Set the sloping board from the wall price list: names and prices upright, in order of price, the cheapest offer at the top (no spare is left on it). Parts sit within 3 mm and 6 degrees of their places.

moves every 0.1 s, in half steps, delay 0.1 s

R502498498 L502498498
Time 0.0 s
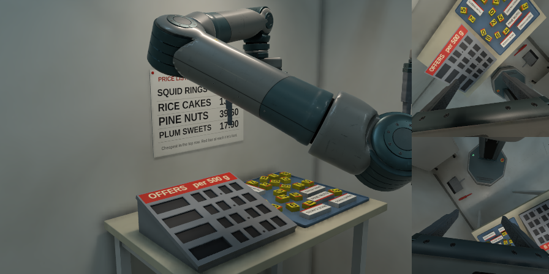C511 R643539499500600500400500502128e727485493 L532544516500600500600500498128e485492447

B501500503
B504500511
B508499522
B511499533
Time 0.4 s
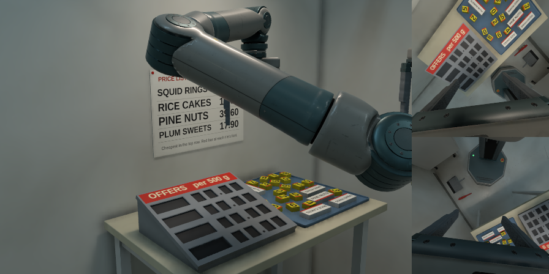C511 R640539501500600500400500499128e723485498 L528544514500600500600500501128e484492444

B515499543
B518499552
B521499560
B524500567
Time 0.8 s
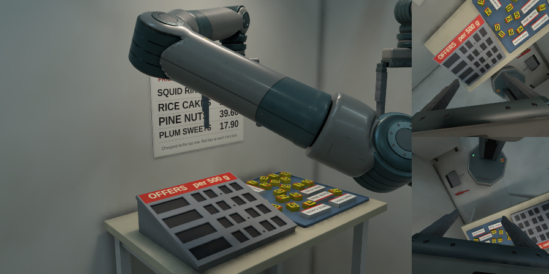C511 R623539508500600500401500484128e706485518 L511544505500600500599500516128e478492428

B526500573
B527500577
B527499579
B527499580
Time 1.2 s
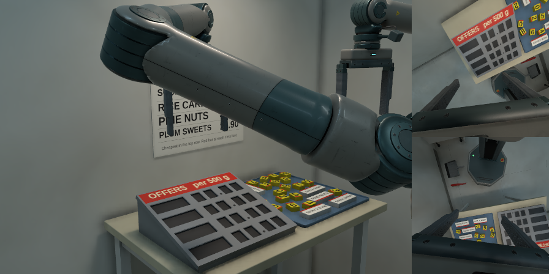C511 R596539514500600500407500462128e675485542 L488544486500600500593500538128e473492403

B527500580
B527500578
B526499573
B524499568
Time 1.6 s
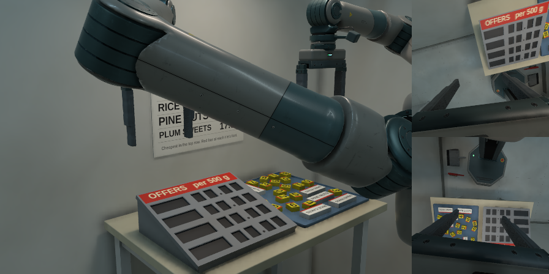C511 R569539513501600500419500442128e639485559 L470544461500600500581500558128e474492377

B521500561
B518500553
B515499544
B512499534
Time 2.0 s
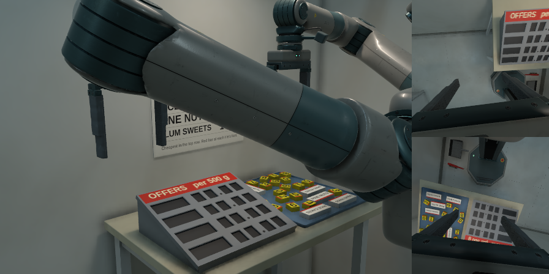C511 R551539509501600500428500430128e617485564 L461544443500600500572500570128e477492362

B508499523
B504500511
hold
hold
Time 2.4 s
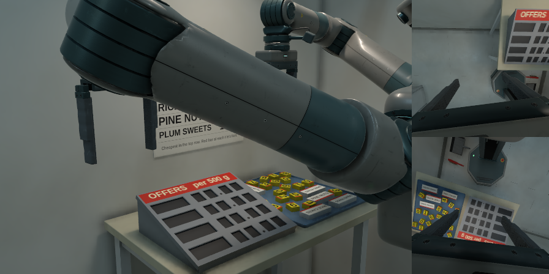C511 R545539508501600500432500426128e604485566 L459544436500600500568500574128e480492355

hold
hold
R502500504500502500500
R507506515500512500500
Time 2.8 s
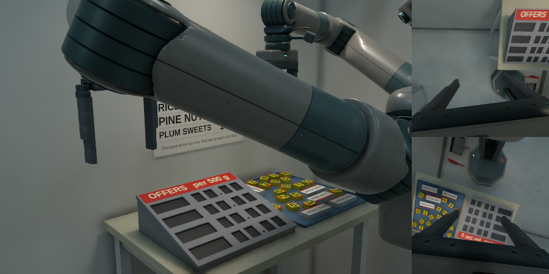C511 R545539507501600500432500427128e604485566 L459544436500600500568500574128e480492355

R515512531500524500500
R523522554500542500500
R530532576500554500500
R539542601500564502500e580526549
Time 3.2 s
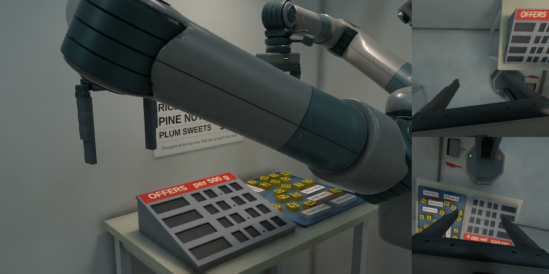C511 R547542513501600500422501437128e608486568 L459544436500600500568500574128e480492355

R544552621500568502500e595536554
R552558636500570500500e605544557
R554562644500570500500e607552553
R555564648500570500500e604554547
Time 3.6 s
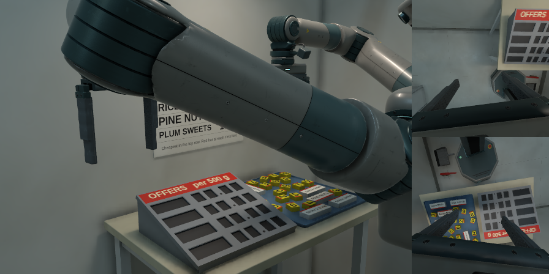C511 R554551534500600499404500473128e626493579 L459544436500600500568500574128e480492355

R555566650502570500500e604556541
R555564650502570500500e601556536
R557564650502570500500e595558530
R557564650502570500500e590556525
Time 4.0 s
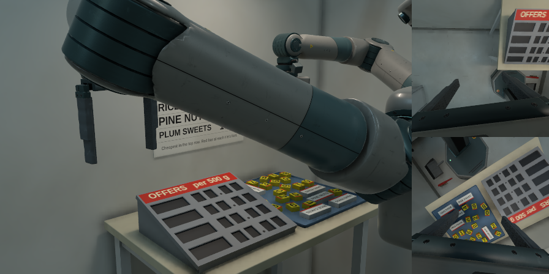C511 R562561557500600499401500511128e642502585 L459544436500600500568500574128e480492355

R555564650502570500500e582554519
R552562642502570500500e573548514
R549558632502570500500e559540509
R544550615502570500500
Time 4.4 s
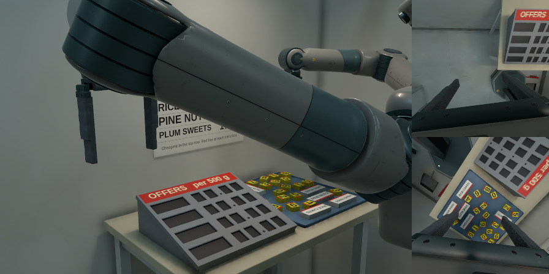C511 R570571580500600499412501547128e655510587 L459544436500600500568500574128e480492355

R536540597502568500500
R528530572502560500500
R518520551502548500500
R512512529502532500500
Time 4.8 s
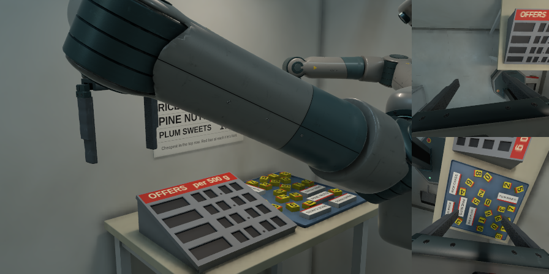C511 R575577593500600499432501574128e660513588 L459544436500600500568500574128e480492355

hold
hold
hold
hold
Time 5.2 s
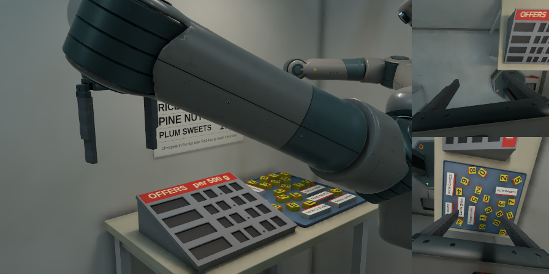C511 R576578595500600500438500579128e660514588 L459544436500600500568500574128e480492355

hold
hold
R502496498
hold
R502496496
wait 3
R505508486500484500492
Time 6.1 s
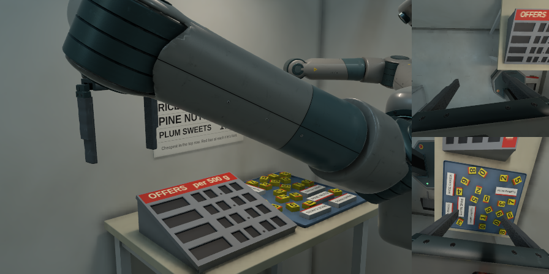C511 R576578594500600500438500579128e660514588 L459544436500600500568500574128e480492355

R507518469500466500500
R514534449500444500500
R516546428500426500500e512518503
R522562404500416500500e510522503
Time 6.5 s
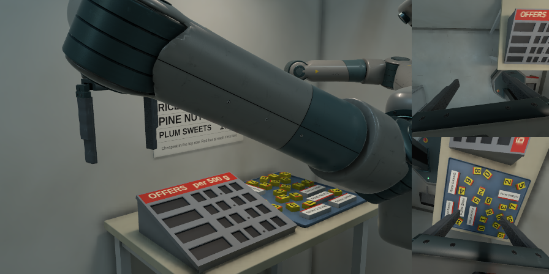C511 R576580591500600500428500569120e661515588 L459544436500600500568500574128e480492355

R526574385498410500500e512528505
R529586369498408500500e502534506
R531592363498406500500e491536507
R531592365498406500500
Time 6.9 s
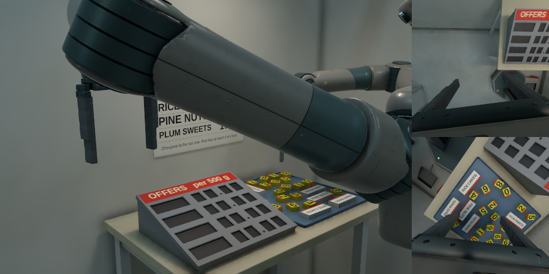C511 R580593572500600501403500523120e663520589 L459544436500600500568500574128e480492355

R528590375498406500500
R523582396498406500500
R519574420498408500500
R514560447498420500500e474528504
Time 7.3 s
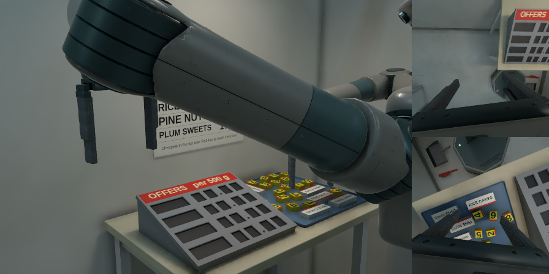C511 R584607554500600501404500472120e659526590 L459544436500600500568500574128e480492355

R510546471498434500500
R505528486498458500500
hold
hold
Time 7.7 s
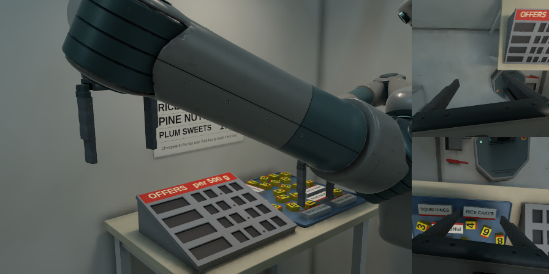C511 R585614549500600500418500443120e657529591 L459544436500600500568500574128e480492355

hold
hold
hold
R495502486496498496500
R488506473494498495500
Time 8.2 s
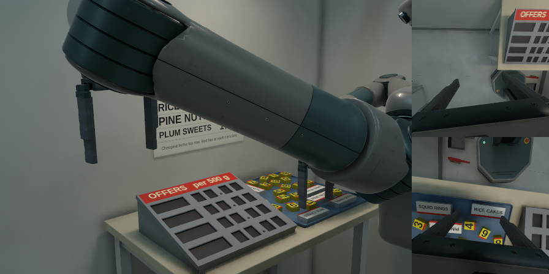C511 R585614549500600499420500440120e657529591 L459544436500600500568500574128e480492355

R483510463489498493500
R485510465489498491500
R490506475
hold
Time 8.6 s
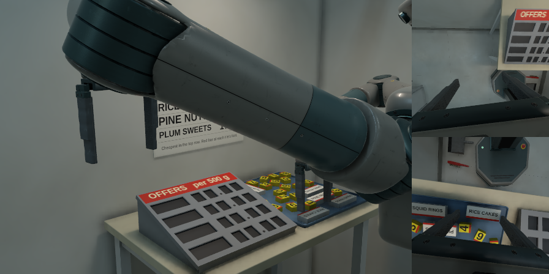C511 R582616544504600494421500439120e650530591 L459544436500600500568500574128e480492355

hold
R502498496498500500500
hold
hold
